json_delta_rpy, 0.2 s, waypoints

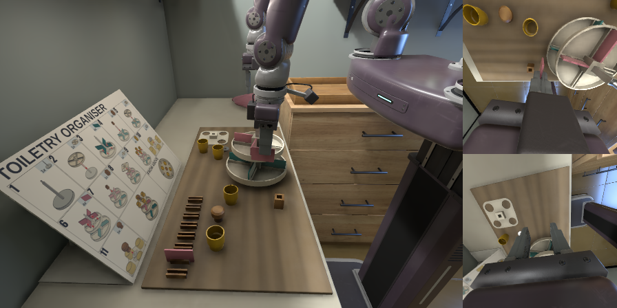R 389 -308 209, 0 0 -100, -100 0 0, 42. L 380 41 163, 1 0 -100, -20 -98 -1, 3. Base. Camera 437 529 449, 5 -85 -52, -100 -4 -2

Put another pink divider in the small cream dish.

{"right": {"position": {"x": 0.0, "y": 0.1, "z": 0.0}, "rotation": {"roll": 0.0, "pitch": -0.1, "yaw": 0.0}}, "left": {"position": {"x": -33.7, "y": -37.2, "z": 15.3}, "rotation": {"roll": -0.1, "pitch": 0.7, "yaw": -2.5}, "grip": 0.00}, "base": {"forward": 0.1, "left": 0.1, "turn_left": 0.0}}
